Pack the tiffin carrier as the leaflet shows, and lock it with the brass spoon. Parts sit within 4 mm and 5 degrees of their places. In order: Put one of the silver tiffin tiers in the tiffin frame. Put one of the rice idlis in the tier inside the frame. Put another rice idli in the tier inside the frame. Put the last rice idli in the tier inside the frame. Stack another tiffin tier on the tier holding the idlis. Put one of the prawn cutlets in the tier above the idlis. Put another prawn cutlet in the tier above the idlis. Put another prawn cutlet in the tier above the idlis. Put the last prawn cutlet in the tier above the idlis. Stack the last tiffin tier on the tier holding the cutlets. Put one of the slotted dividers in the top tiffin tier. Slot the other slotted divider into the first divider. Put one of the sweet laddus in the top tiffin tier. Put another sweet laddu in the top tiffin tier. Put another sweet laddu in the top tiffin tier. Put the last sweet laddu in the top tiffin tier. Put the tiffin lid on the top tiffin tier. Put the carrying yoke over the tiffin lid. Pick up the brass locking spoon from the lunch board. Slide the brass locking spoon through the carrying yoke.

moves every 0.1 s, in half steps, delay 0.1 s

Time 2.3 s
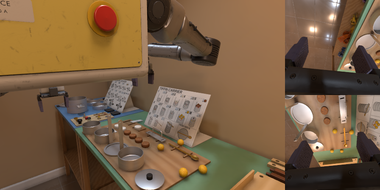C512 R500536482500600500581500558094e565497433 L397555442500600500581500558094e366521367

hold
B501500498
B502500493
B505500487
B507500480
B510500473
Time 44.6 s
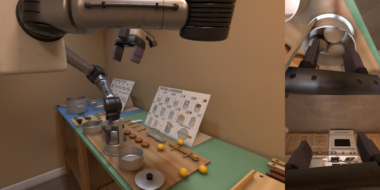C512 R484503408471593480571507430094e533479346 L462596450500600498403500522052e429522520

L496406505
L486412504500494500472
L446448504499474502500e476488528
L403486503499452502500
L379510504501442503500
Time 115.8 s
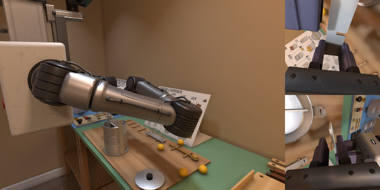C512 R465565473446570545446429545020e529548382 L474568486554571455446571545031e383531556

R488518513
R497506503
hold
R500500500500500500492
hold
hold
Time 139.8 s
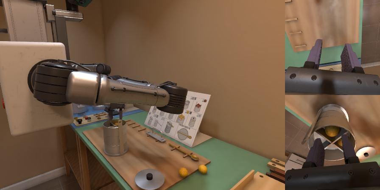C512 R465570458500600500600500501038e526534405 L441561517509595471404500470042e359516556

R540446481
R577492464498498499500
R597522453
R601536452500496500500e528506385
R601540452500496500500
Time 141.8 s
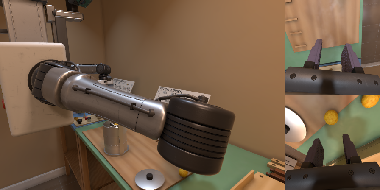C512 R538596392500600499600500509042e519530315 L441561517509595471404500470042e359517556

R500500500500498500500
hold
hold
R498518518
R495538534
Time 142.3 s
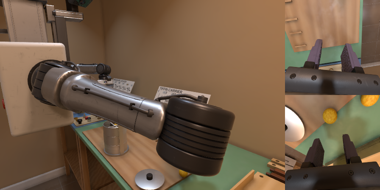C512 R538599394500600499599500510042e520530316 L441561516509595470404500470042e359517556

R496550532
R498552520
R499548510
R499538504
R500522500
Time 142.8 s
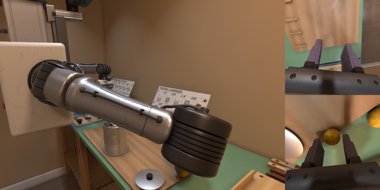C512 R537610398500600499599500510042e522537323 L441561517509595471404500470042e359517556

hold
hold
R500498500500500500497
hold
hold
R500500500500500500496
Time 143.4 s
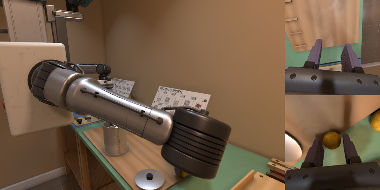C512 R537611398500600499600500510039e522537323 L441561517509595471404500470042e359517556

hold
R500500500500500500497
hold
R500500500500500500497
hold
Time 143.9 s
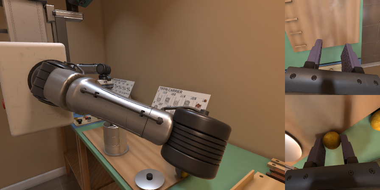C512 R537611398500600499600500510034e522537323 L441561517509595471404500470042e359517556

hold
hold
R500500500500500500497
R500500500500500500496
R500500500500500500508
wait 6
R499468502e503480497
R495436509500498500500
R478420531498488499500
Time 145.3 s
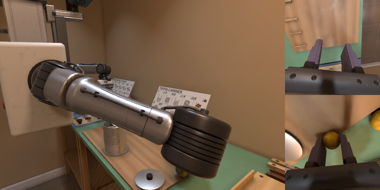C512 R537607398500600499599500510032e523534322 L441561517509595471404500470042e359516556

R455422557500476500500
R437430579500468500500
R433442586500464500500
R430446589500462500500
R430448589500462500500e532492598
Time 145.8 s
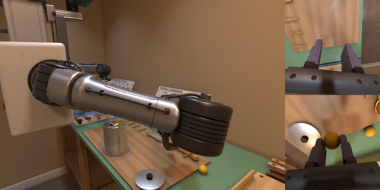C512 R521586419501600499592499539032e530533338 L441561517509595471404500470042e359516556

R428448588499462502500
R425448583499462502500
R414446571500462500500
R405446560502460501500
R399448546502462501500
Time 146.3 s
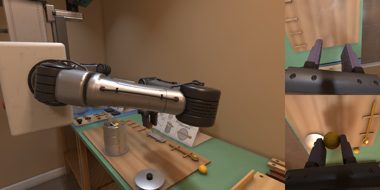C512 R499572440501600499572500569032e535529367 L441561517509595471404500470042e359516556

R394448538499462502500
R393448533499462502500e486468611
R392446535500462500500
R393450533500462500500
R394462531499464502500
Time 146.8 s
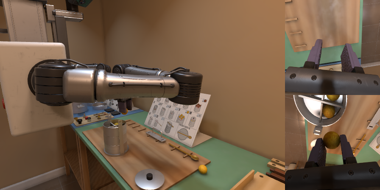C512 R470557449502600500543500590032e531521397 L441561517509595471404500470042e359516556

R419516525499474502500
R453570516500484500500
R479582506500492500500
R494562500
R503534499
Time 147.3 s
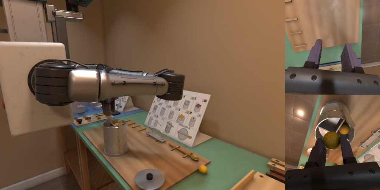C512 R457570453502600499529500596032e525529409 L441561516509595471404500470042e359516556

R503512499
hold
hold
R500522500
R502546501
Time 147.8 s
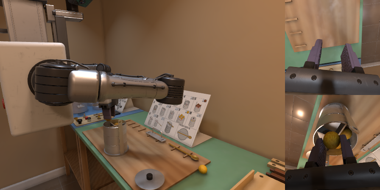C512 R457572453502600500529500596032e525532409 L441561517509595471404500470042e359516556

R500550500
R498538499
R500522500
hold
hold
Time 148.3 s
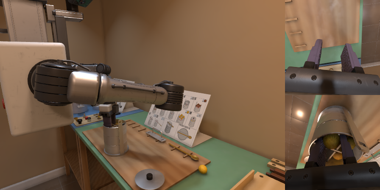C512 R457582453502600499529500596032e524537407 L441561517509595471404500470042e359516556

hold
R500500500499500502510
R500500500499500502505
hold
hold
hold
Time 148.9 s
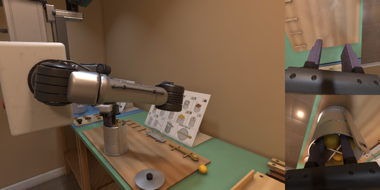C512 R457582453501600499529501596037e524537407 L441561517509595471404500470042e359516556

hold
hold
hold
R500468500
R501436498503498499500
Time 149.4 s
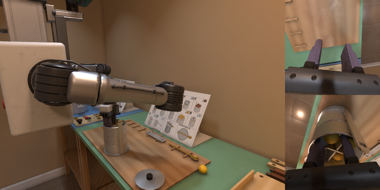C512 R457579453501600499529501596037e525535407 L441561516509595471404500470042e359516556

R500412500
R503406497500502500505
R527420488499510502500
R555450473500518500500
R582492459500526500500
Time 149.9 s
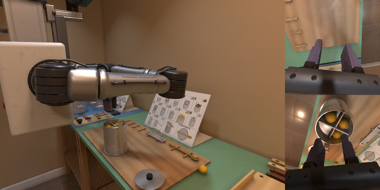C512 R463558450501600501535499594037e529522403 L441561517509595471404500470042e359516556

R597528453500532500500
R604544451499534502500
R604546451500534500500
R604546451498534499500
R604546451500534500500
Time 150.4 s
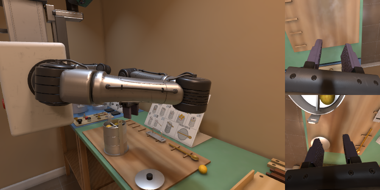C512 R494570435500600500565500576042e535528369 L441561517509595471404500470042e359516556

R604546451500534500500
R602546451500534500500
R604546451501534498500
R606546452501536498500
R604544451500536500500e483498436
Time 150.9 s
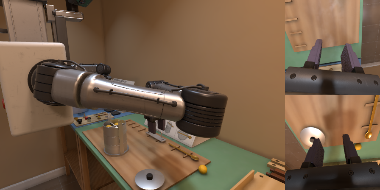C512 R522582422500600500586500551042e532532342 L441561516509595470404500470042e359516556

R604544451500534500500
R604544451501534498500
R601544452501534498500
R601544452500534500500
R598542456500532500500
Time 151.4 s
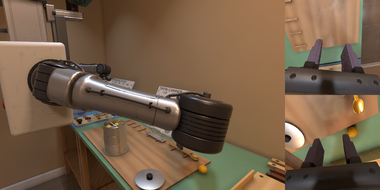C512 R547593409500600500597500524042e528533331 L441561517509595471404500470042e359516556

R576532465500524500500
R553522477501516498500
R526512491501510498500
R507504498
hold
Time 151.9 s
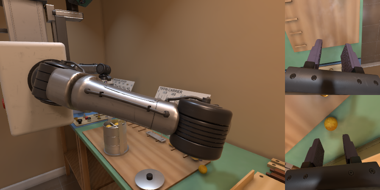C512 R560599404500600500600500510042e527534331 L441561517509595471404500470042e359516556

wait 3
R501500503
hold
R499500502
hold
hold
R497518516
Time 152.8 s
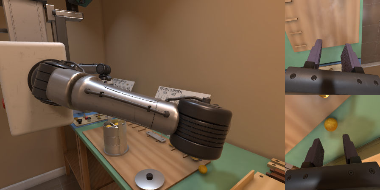C512 R560599404500600500600500510042e527534331 L441561517509595471404500470042e359516556

R494538532e511512533
R494552532e509520537
R498552520
R498548508
R499536502
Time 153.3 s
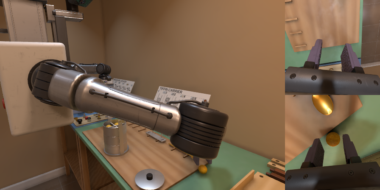C512 R559610410500600500600500510042e528540338 L441561517509595471404500470042e359516556

R499520502
R500506500
hold
R501500498498500499497
R500500500498500499496
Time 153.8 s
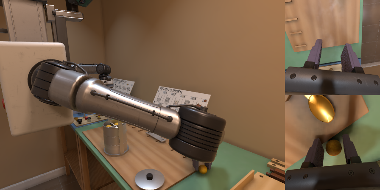C512 R559614410500600500600500510042e528541339 L441561517509595471404500470042e359516556

hold
hold
R500500500500500500497
hold
R500500500502500501497
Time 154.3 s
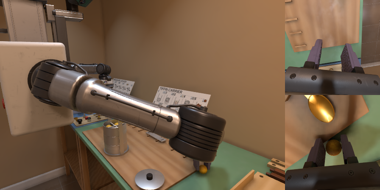C512 R559614410500600499600500510035e528541339 L441561517509595471404500470042e359516556

hold
hold
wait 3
R501500498
hold
hold
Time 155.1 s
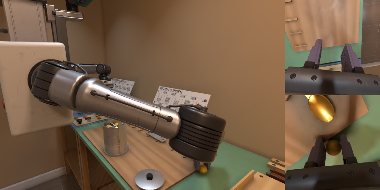C512 R559614410500600500600500510033e528541339 L441561517509595471404500470042e359516556

hold
R491472503
R476444509
R447432521
R416436534500502500500
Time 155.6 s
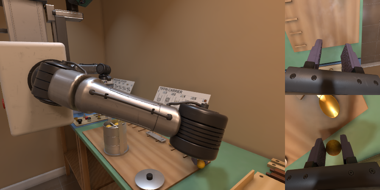C512 R553604412500600500600500510033e528537337 L441561516509595470404500470042e359516556

R397440539e506482506
R395440540499504502500
R397438541
R397440541499502502500
R395440540499502502500
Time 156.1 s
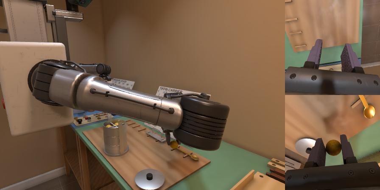C512 R522586424500600500600500507033e531534341 L441561517509595471404500470042e359516556

R395440540500504500500
R395440540e517484573
R395440540499502502500e516484583
R397440539499502502500e510488593
R397440541499504502500e507484605
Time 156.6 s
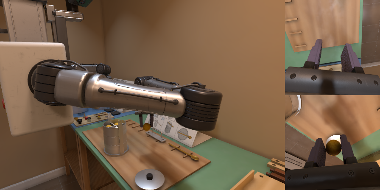C512 R494569434500600500600500504033e535531361 L441561516509595471404500470042e359516556

R397440541e502478614
R397440541e492470623
R395442540500502500500e485454627
R400456537500504500500e477438619
R421510530e476478589
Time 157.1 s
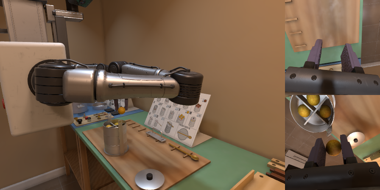C512 R469556444501600500600499502033e532520394 L441561517509595471404500470042e359516556

R450564518
R475578507
R492562504
R502536501
hold
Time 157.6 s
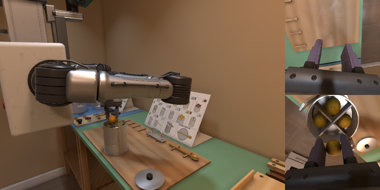C512 R462571446500600500600500501033e529529400 L441561517509595471404500470042e359517556

hold
hold
hold
R497524501500498500500
R497546503499496502500
R495550503499496502500
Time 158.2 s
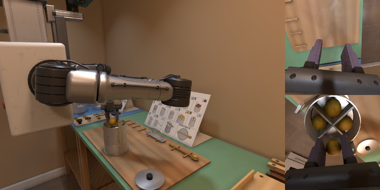C512 R462576447500600500600500503033e529533400 L441561517509595471404500470042e359517556

R498540499500496500500
R500522500
R500508500
R500500500
hold
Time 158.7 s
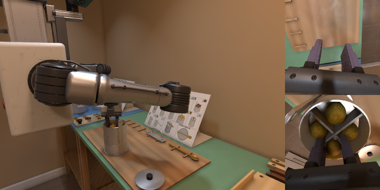C512 R462581447500600500600500505033e528536399 L441561517509595471404500470042e359517556

hold
hold
R500500500500500500505
hold
hold
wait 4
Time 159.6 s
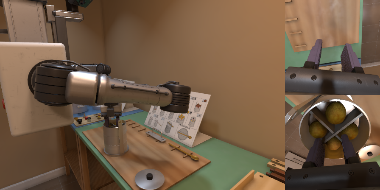C512 R462581447500600500600500505038e528536399 L441561517509595471404500470042e359517556

hold
R502468501
R502436501
R504412499
R511408493500494500500
R539448464500468500500
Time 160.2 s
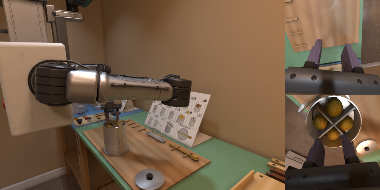C512 R463564446500600500600500506038e530525400 L441561517509595471404500470042e359517556

R569500434500440500500
R583530417500426500500
R586538416500424500500
R587540418498422499500
R587538417499422497500e491498344
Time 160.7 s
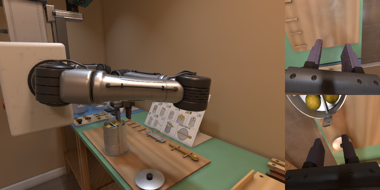C512 R482569428499600500581500559038e535527362 L441561517509595470404500470042e359517556

R587538417501422498500e478490346
R586538416500422500500
R586540416500422500500
R584542420500424500500
R572556433501434498500
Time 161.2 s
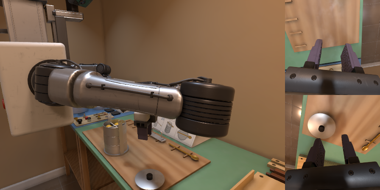C512 R507581403499600500514500599038e525525324 L441561516509595470404500470042e359517556

R554570448501450498500
R528570471498472499500
R509558490498490499500
R501532503
R499510502
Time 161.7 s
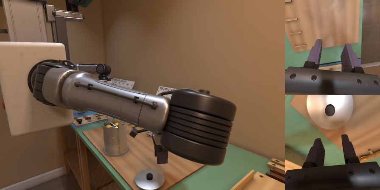C512 R515596396500600499490500600038e521528317 L441561517509595471404500470042e359517556

hold
hold
R475518498
R453538497
R447552496
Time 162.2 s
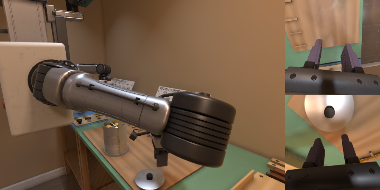C512 R510600396500600499490501600038e521531318 L441561516509595471404500470042e359517556

R457556497502500501500e502524513
R473552498
R490542499
R498524499
R502508501
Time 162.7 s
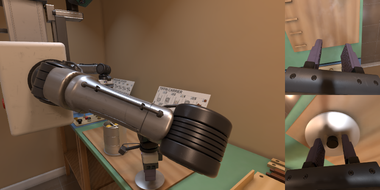C512 R504612395500600500490500600038e522536321 L441561517509595471404500470042e359516556

hold
R500500500500500500462
hold
hold
hold
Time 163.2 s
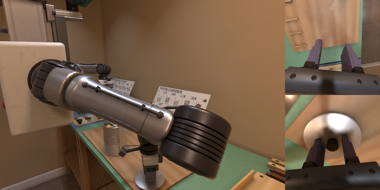C512 R504613395500600500490500600027e522536321 L441561517509595471404500470042e359516556

hold
hold
hold
hold
R499466502
R499430510500498500500
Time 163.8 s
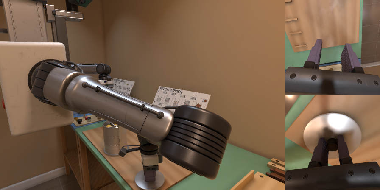C512 R504610395500600500490500600023e522535321 L441561517509595471404500470042e359516556

R494408534500494500500
R487402561500492500500
R482406584500490500500
R480414596500488500500e548478608
R477418598500486500500e542472618
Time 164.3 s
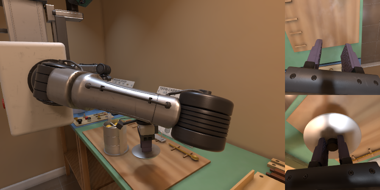C512 R500585412500600500482500598023e530529337 L441561517509595471404500470042e359516556

R476418595500486500500e534464618
R467416590500486500500
R452414584500486500500
R435416572500486500500
R424418560500488500500
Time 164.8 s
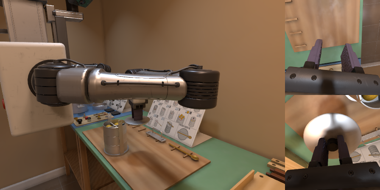C512 R489562436500600500469500595023e536518369 L441561517509595471404500470042e359517556

R418418554500488500500
R417422551499486502500
R412442552501486503500
R417474549502488501500e466468600
R445538533500492500500
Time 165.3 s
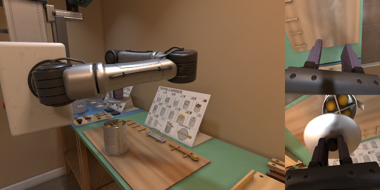C512 R466545450500600500458500591023e530506400 L441561517509595471404500470042e359516556

R479592512
R496596501
R501570498
R502536501
R503512499
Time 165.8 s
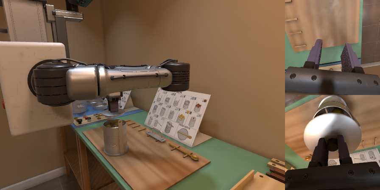C512 R463564452500600500457500590023e529518403 L441561517509595471404500470042e359516556

hold
R500500500
R500502500
R500518500
R502536501
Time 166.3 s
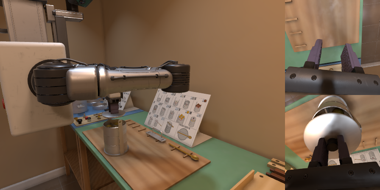C512 R463566452500600500457500590023e529519403 L441561517509595471404500470042e359516556

R499546502502498501500
R500546500
R500538500
R500524500
R500512500
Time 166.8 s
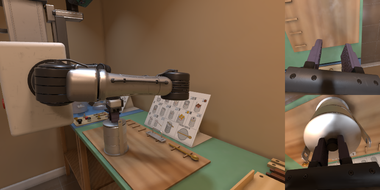C512 R463577452500600501456499590023e529526403 L441561517509595471404500470042e359516556

hold
hold
hold
R500500500500500500510
R500500500500500500509
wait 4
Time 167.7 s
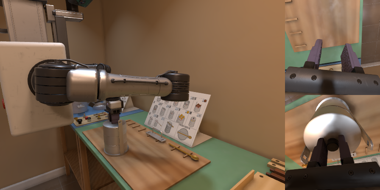C512 R463577452500600500456500590032e528527403 L441561517509595471404500470042e359516556

hold
hold
R500468500 L523510488503484505540
R505436497500502500500 L548522475503464511540
R524424484502512501500 L573532462503448516540
R542432467503524505500 L585540456504438520540e621504503
